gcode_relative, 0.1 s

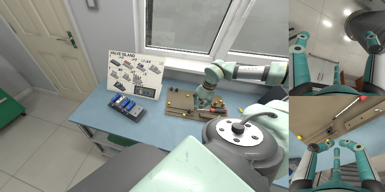R 223 -548 883, 0 0 -100, -94 35 0, 15, tips 0 -16 147, 14 7 147, -14 8 147. L 310 329 1097, 0 0 -100, 0 -100 0, 142, tips 0 82 147, 71 -41 147, -71 -41 147. Base. Head -38 46. Camera 87 -50 1391, 55 -43 -72, -61 -79 0

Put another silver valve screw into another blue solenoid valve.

T1 G91 G1 X-17.3 Y-16.0 Z-3.7 A0.0 B0.0 C0.0 S15.5
